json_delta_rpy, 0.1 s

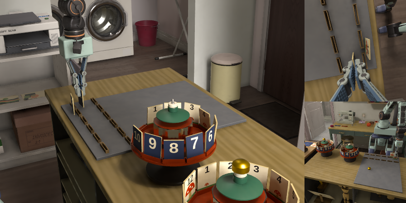R 417 178 70, -1 0 -100, -100 -8 1, 2. Base. Camera 119 -1088 582, 37 84 -40, 91 -42 -3

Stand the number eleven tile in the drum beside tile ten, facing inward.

{"arm": {"position": {"x": 1.1, "y": -12.5, "z": 11.3}, "grip": 0.00}}
